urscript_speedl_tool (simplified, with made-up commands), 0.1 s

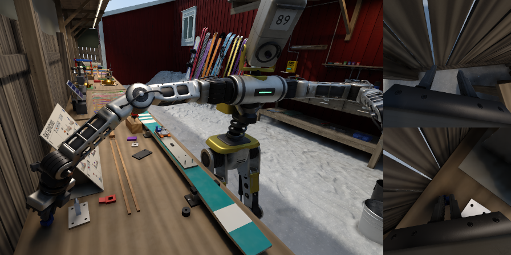R -417 478 438, -39 92 9, 21 0 98, 13. L 681 291 452, 12 76 -63, -98 0 -18, 50. Base. Camera 515, 2 36 93, 100 -6 0

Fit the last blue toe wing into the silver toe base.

right: speedl(in_tool([-0.021, 0.002, -0.083, 0.23, -0.03, -0.43]), a=5)
right: rq_move(255)
left: speedl(in_tool([0.000, 0.000, 0.000, 0.00, 0.00, 0.00]), a=5)
left: rq_move(139)
set_base([0.000, 0.000, 0.00])
